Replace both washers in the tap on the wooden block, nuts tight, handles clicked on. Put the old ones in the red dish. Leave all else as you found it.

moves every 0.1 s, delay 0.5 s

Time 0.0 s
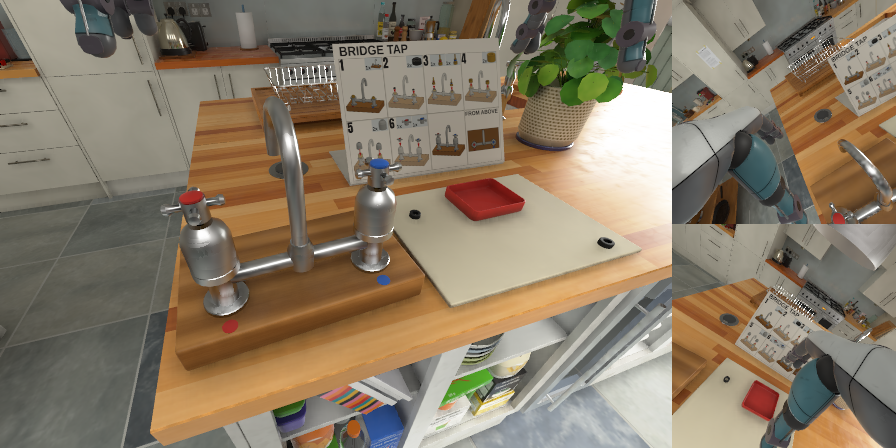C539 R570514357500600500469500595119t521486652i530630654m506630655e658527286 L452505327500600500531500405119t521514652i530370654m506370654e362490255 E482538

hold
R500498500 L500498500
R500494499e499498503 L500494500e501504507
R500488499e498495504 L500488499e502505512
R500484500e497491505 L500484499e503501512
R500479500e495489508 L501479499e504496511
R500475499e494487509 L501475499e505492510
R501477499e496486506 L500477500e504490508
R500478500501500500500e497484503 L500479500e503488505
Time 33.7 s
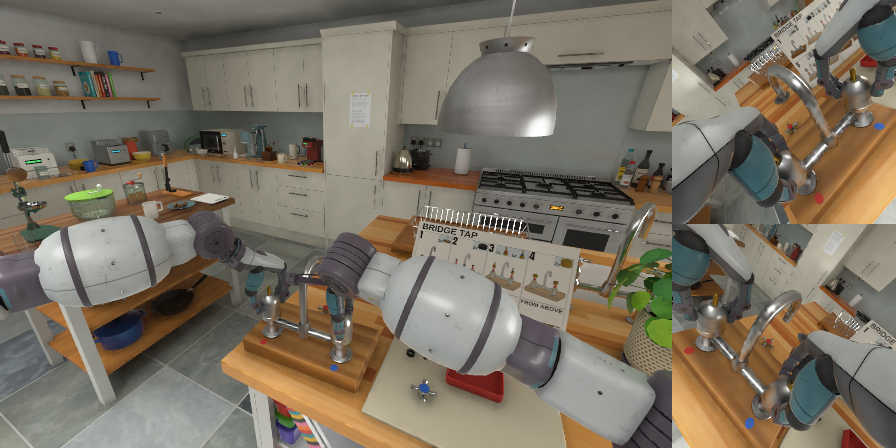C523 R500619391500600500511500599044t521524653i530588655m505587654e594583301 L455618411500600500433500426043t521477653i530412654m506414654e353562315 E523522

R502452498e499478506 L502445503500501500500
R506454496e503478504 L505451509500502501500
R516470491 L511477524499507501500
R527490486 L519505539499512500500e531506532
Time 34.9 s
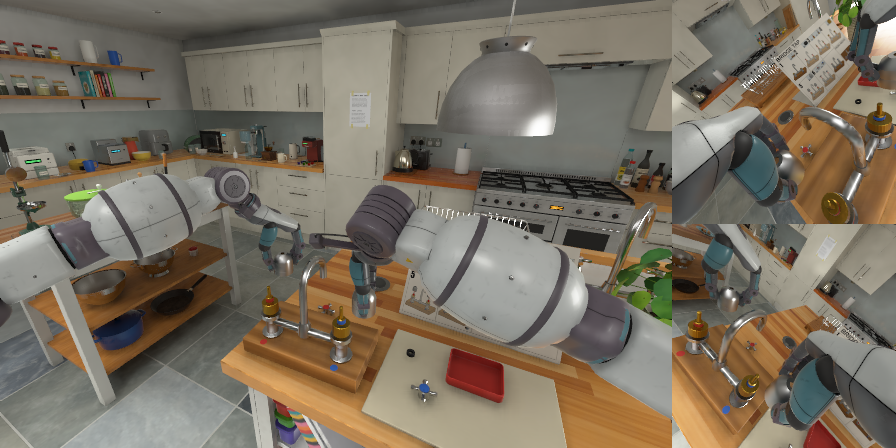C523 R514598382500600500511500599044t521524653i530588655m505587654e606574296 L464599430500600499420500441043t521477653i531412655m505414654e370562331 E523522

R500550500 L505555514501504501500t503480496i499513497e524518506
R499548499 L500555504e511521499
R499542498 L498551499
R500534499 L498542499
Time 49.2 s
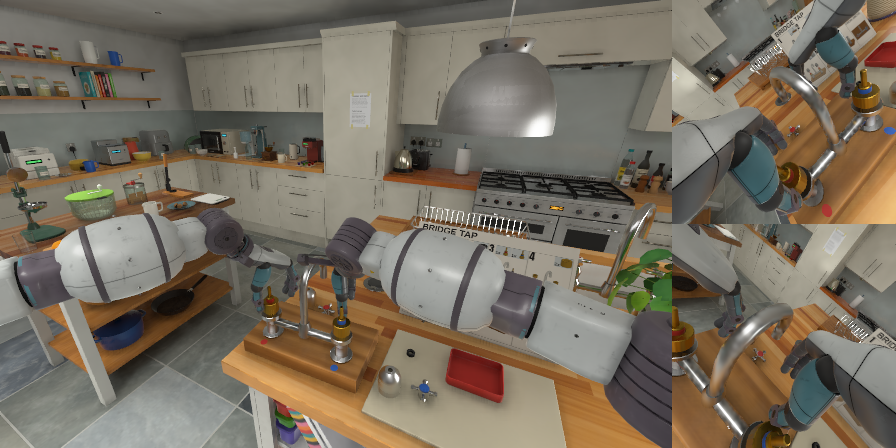C523 R503619408500600500510500599060t523521653i530601655m506602654e590567307 L458618416499600500432500426073t522492653i530399654m506399654e357564320 E523522

R488501479t499486501e502505499 L521499503t502484500
R498502477t496485500 L520500511t500482500
R506502480t493489499 L519500518t496481500
R512502486t493494499 L510500524t492484499
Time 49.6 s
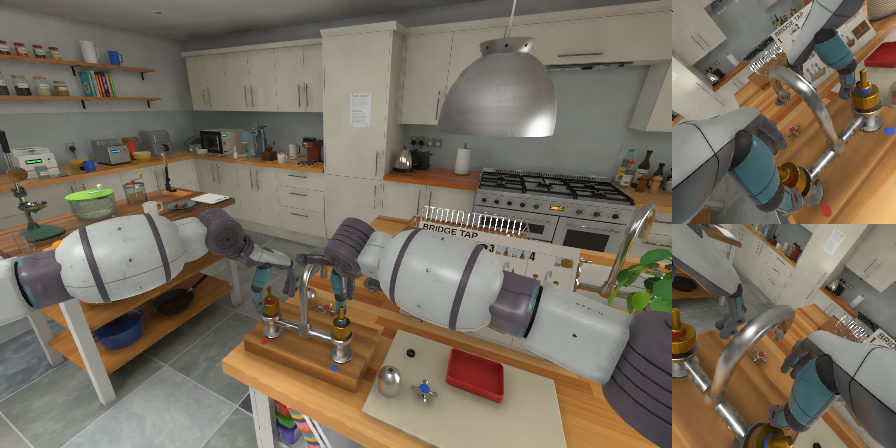C523 R502619408500600500510500599060t524522653i530601655m506602654e589567307 L459619415499600500432499426073t523492653i530399654m506399654e357564320 E523522

R515502490t492499500 L499500526t491491499e512501511
R517501495t493503500 L487499522t494502500e504497504
R518500500t494507500 L479498515t498509500
R517499507t497509500 L477497503t500511500
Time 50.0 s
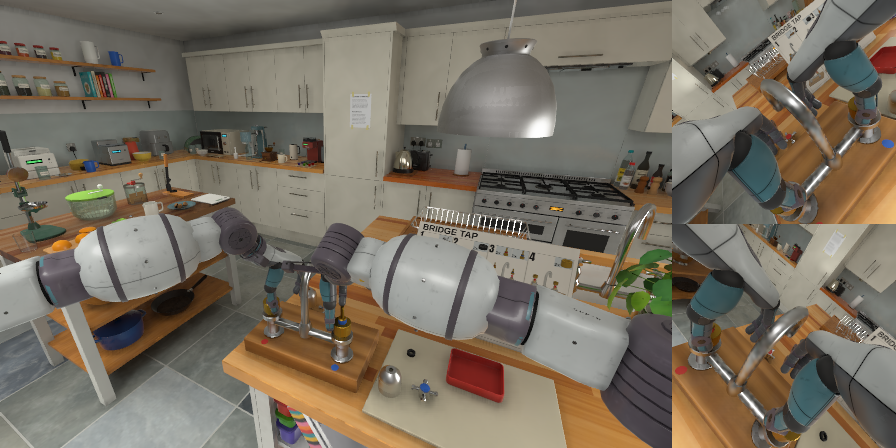C523 R497618401500600500511500599072t527510654i530601655m506602654e589568308 L467618417500600500433500426065t530484654i530399654m506399654e361566324 E523522

R514500513t499511500 L478499491t501508500
R509500518t500512500 L485500483
R503500522t503512500 L492502479t502506501
R493499521t505510500 L500503479t503506501
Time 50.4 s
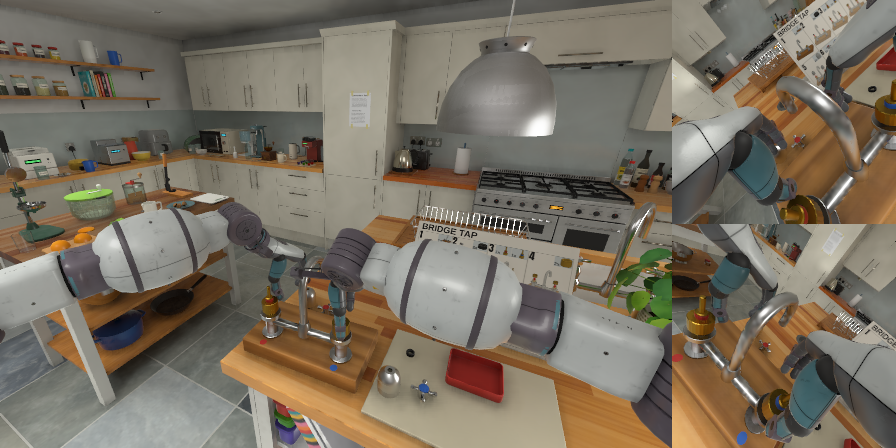C523 R503619396500600500511500599077t520504653i530601655m506602654e595568304 L465618425500600499433499426056t521475653i530399654m506399654e366567328 E523522

R484498518t507508501 L507503480t506505501
R476498509t507504501 L512502484t508501500
R473498500t508500501 L517502489
R477499488t507496501e489503505 L520503495t507494500
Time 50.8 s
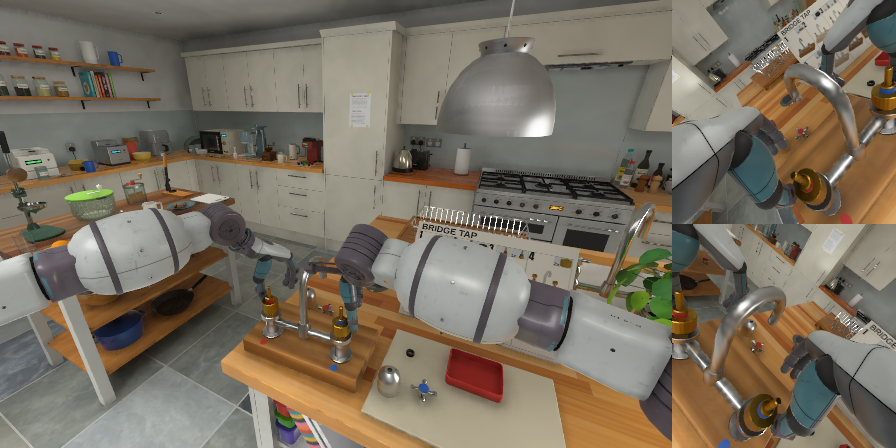C523 R508619402500600500510500599070t515511652i530601655m506602654e597568303 L457617422500600500432500426063t518482653i530399654m506399654e360565323 E523522

R486499480t504494500e500504500 L521503502t506491500
R499500478t499494500e510503496 L521503510t503487500
R508500480t497494500e515501493 L521502517t499485500
R514503485t494493500e517502492 L513502525t495485500
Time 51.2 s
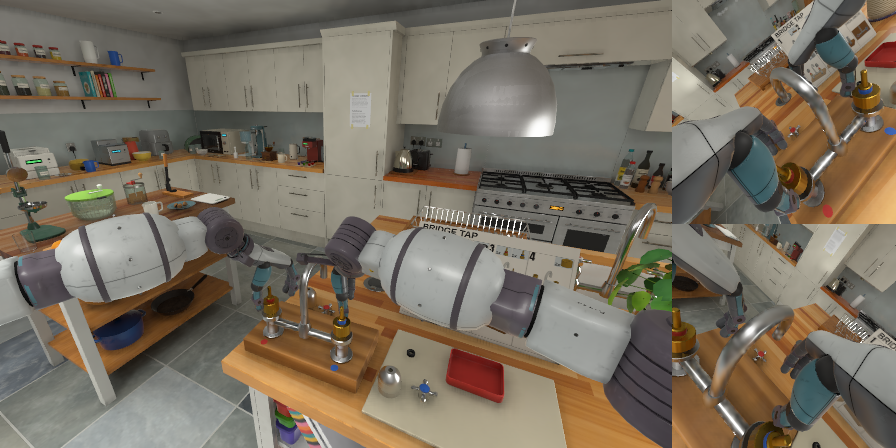C523 R501618408499600499510501599058t519523653i530601655m506602654e590567307 L459618415499600500432500426074t519493653i530399654m506399654e357564320 E523522

R518504490t492495500e518502492 L503500531t494491500
R520505496t489499499e516502492 L488498528t492495500e507498507
R521504502t489503499e514501493 L476497519t494500500
R518502509t492507499e508500496 L472494504t498505500
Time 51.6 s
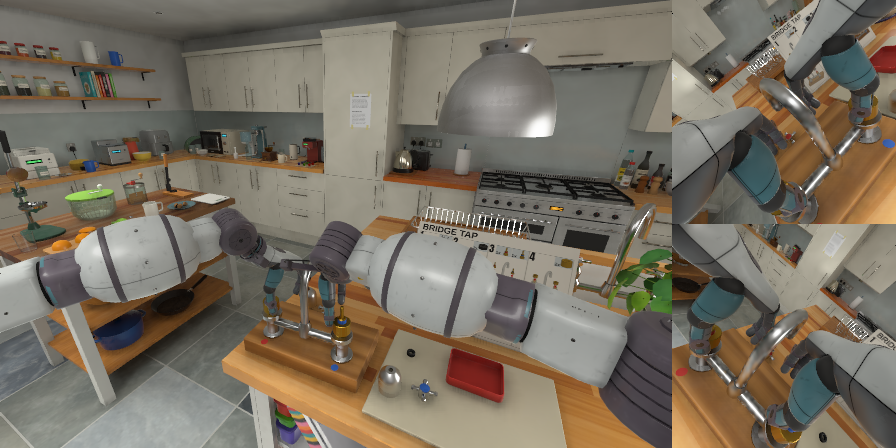C523 R497618399500600501511499599064t528517653i530601655m506602654e590568307 L468619418500600500433500426068t529488653i530399654m506399654e363567326 E523522

R515503514t495511500 L474496489t500506500
R509503519t499511500 L483498479
R504502524t503510501 L493500477t500503500
R494501525t505508501 L502504478
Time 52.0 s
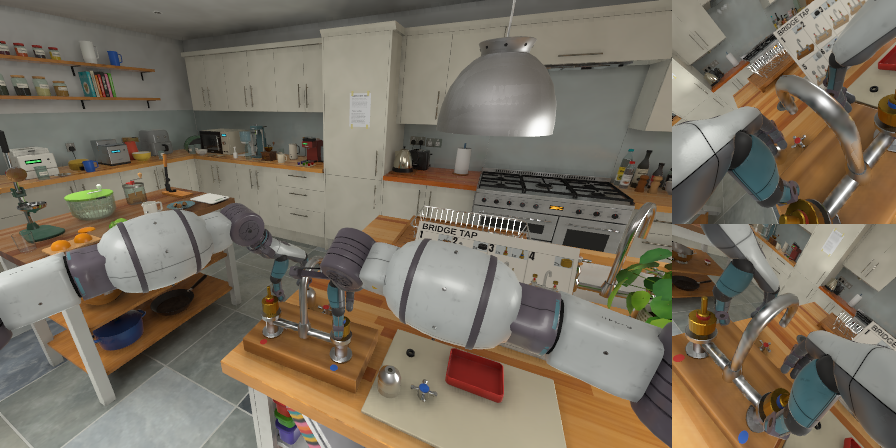C523 R502619396499600500511500599075t523506653i530601655m506602654e595568304 L466619427499600499433499426059t522479653i530399654m506399654e367568329 E523522

R485499524t507505501 L508504480t504503501
R475497514t507502500 L513504484t507501501
R469495501t505498500 L517503489t509498501
R475495486t501496500 L520503496t508494500
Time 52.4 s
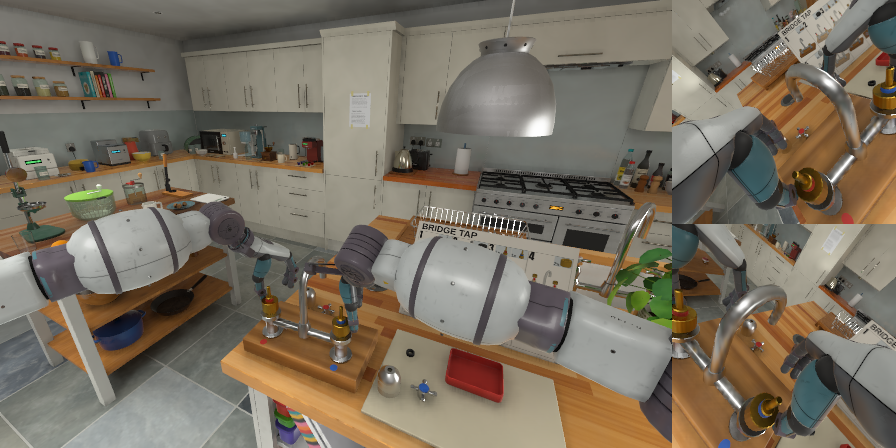C523 R508620402500600500510500599067t514514652i530601655m506602654e597568303 L457617422500600501432500426064t519483653i530399654m506399654e360565323 E523522

R487496475t500496500 L521503503t506491500
R502499474t499497500e514504493 L521504511t501488500
R511501479t499497500e518505491 L520504518t497488500
R516503485 L511503525t494490500
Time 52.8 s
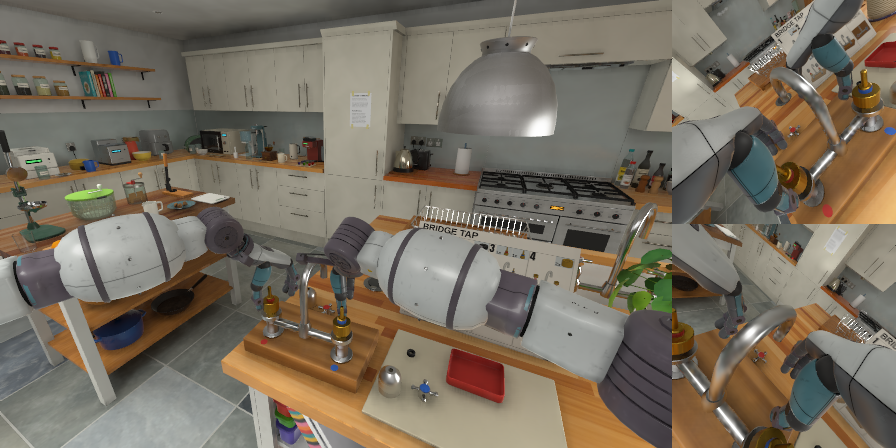C523 R501619409500600499510501599062t521520653i530601655m506602654e589567307 L459618415499600500432500426073t519492653i530399654m506399654e357564320 E523522

R519505489t493497500 L501502530t492494500
R520504496t490500500 L488499528t491498500
R521504502t490503499 L476497520t492502500e497494499
R518503509t493508499 L472495505t498505500
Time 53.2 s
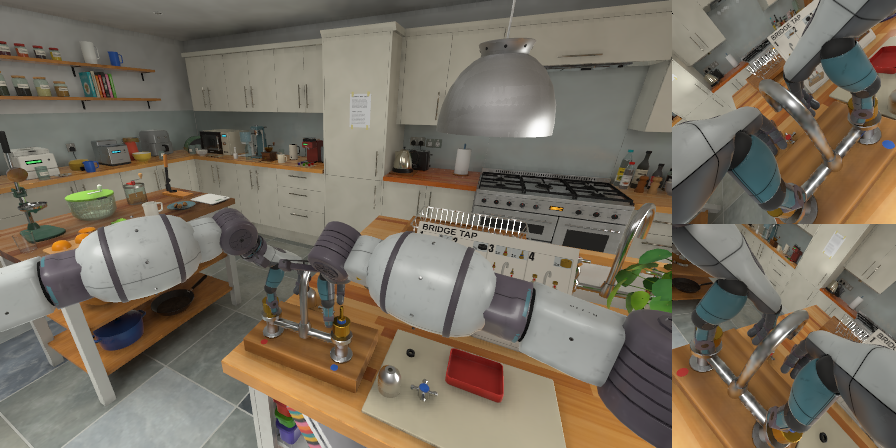C523 R496618400499600501511499599065t527517653i530601655m506602654e590568307 L468619418500600500433500426066t529485653i530399654m506399654e363567326 E523522

R514504515t497510500 L473496490t501506500
R507503520t501508500 L483498479
R503503523t504507501 L492500476
R494501524t505505501 L502502478
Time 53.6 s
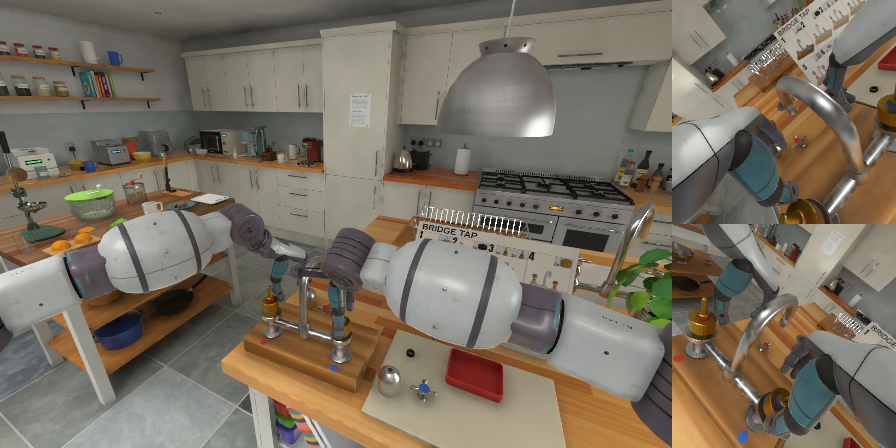C523 R502619396499600500511500599075t522507653i530601655m506602654e595568304 L466619427500600499433499426060t521479653i530399654m506399654e367568329 E523522

R486500524t506503501 L508504481
R484500517t506500500 L508503488t505498500
R492500509t505498500 L505502495t506495500
Rt502496500
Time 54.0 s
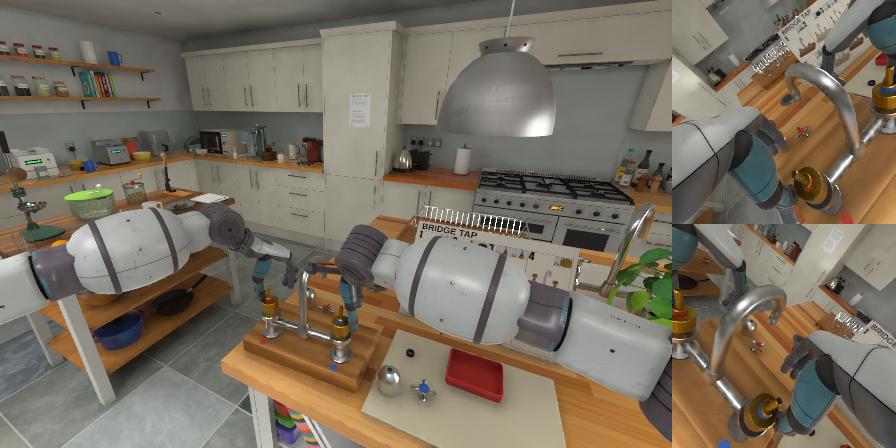C523 R507620402500600500510500599066t514516652i530601655m506602654e597568303 L457617422500600500433500426065t519484653i530399654m506399654e360565323 E523522

Rt500496500 Lt504494500
Lt503493500
R500501500 Lt502491500
hold
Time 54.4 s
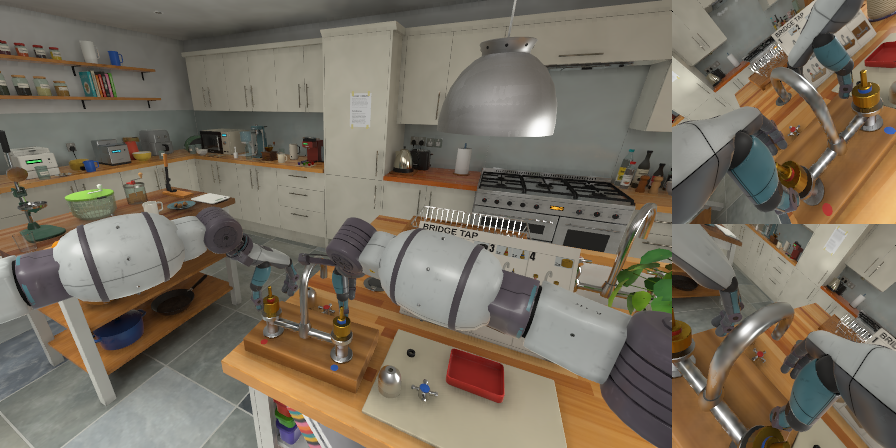C523 R503620410500600499510501599062t521519653i530601655m506602654e589567307 L458618415499600500432500426070t520490653i530399654m506399654e357564319 E523522

R500502501 Lt501490500
Lt500489500
hold
Lt500488500
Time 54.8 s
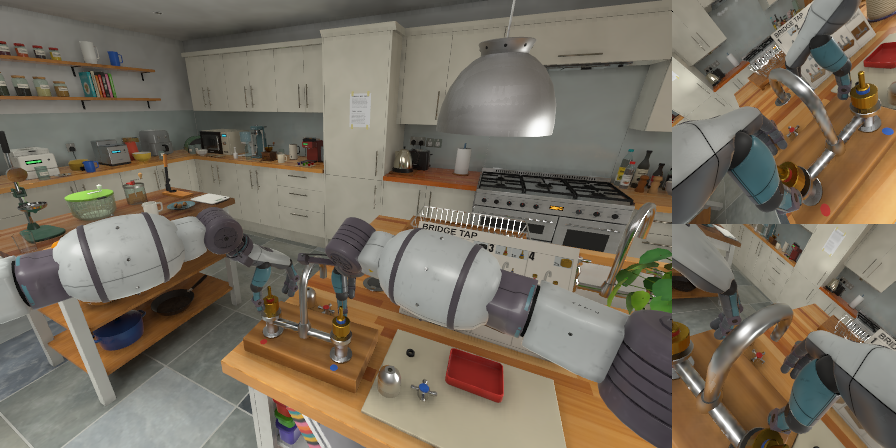C523 R503619410500600500511500599066t522515653i530601655m506602654e588567308 L458618415499600500432500426071t523490653i530399654m506399654e357564320 E523522

hold
R496500500 L500501500t500487500
R484498496 L494500492
R476496490 L490500487t499487500
R479495479 L492500490
